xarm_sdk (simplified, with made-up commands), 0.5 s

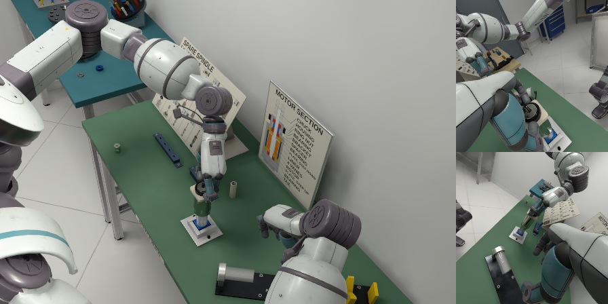R 640 -287 217, 0 1 -100, 4 100 1, 41, tips 22 15 146, 22 100 148, 9 54 93. L 593 -21 187, -15 2 -99, 28 96 -3, 28, tips 24 -25 133, 25 -92 136, 9 -55 78. Base. Camera 162 -707 1143, 42 57 -70, 84 -54 7
right.set_servo_cartesian([639.5, -287.3, 216.6, 179.6, -0.2, 177.7])
right.set_gripper_position(295)
right.move_thumb(21.7, 15.4, 146.4)
right.move_index(21.6, 100.1, 148.0)
right.move_middle(8.8, 54.0, 92.6)
left.set_servo_cartesian([593.0, -20.5, 186.8, -178.5, -8.5, 163.7])
left.set_gripper_position(203)
left.move_thumb(24.2, -24.8, 133.2)
left.move_index(24.6, -91.6, 135.9)
left.move_middle(8.9, -55.5, 78.3)
base.move(0.0, 0.0, 0.0)

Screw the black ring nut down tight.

right.set_servo_cartesian([639.1, -286.8, 217.4, 179.6, -0.2, 177.7])
right.move_thumb(21.8, 15.3, 146.4)
right.move_index(21.5, 100.1, 148.1)
right.move_middle(8.8, 54.2, 92.1)
left.set_servo_cartesian([593.5, -19.1, 187.9, -178.6, -8.4, 200.9])
left.set_gripper_position(209)
left.move_thumb(24.3, -24.3, 133.2)
left.move_index(24.6, -91.9, 135.0)
left.move_middle(8.9, -55.1, 87.5)
base.move(-0.1, -0.1, 0.0)
